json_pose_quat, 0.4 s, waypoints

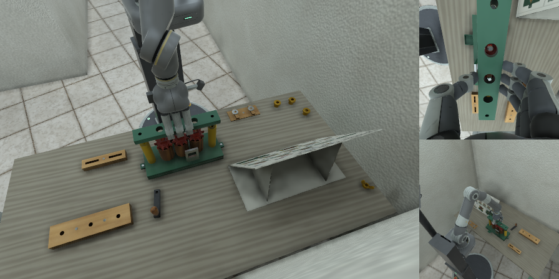R 524 -116 215, 3 0 -100, 99 -16 3, 44, tips 0 -34 175, 30 34 178, 0 34 178, -30 34 178. Base. Camera 976 -217 781, -50 25 -83, 45 89 0
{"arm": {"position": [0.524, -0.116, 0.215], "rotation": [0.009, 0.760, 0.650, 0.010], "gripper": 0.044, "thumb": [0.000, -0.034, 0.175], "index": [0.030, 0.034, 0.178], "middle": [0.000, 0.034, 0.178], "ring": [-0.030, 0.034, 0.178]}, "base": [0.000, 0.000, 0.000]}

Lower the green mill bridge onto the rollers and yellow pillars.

{"arm": {"position": [0.525, -0.116, 0.211], "gripper": 0.030, "thumb": [0.000, -0.013, 0.169], "index": [0.030, 0.022, 0.175], "middle": [0.000, 0.023, 0.176], "ring": [-0.030, 0.022, 0.176]}}
